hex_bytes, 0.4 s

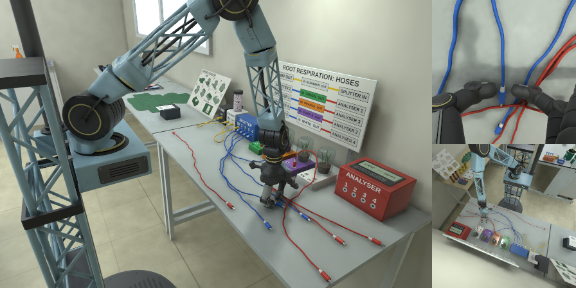R 225 650 847, 10 99 -1, 64 -5 77, 22, tips 0 -23 158, 30 125 157, 0 22 160, -30 122 159. Base. Camera 659, 0 43 90, 100 0 0

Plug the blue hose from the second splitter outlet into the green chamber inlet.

80A804841800800800DB9800800800800800800800800800800800800800800800
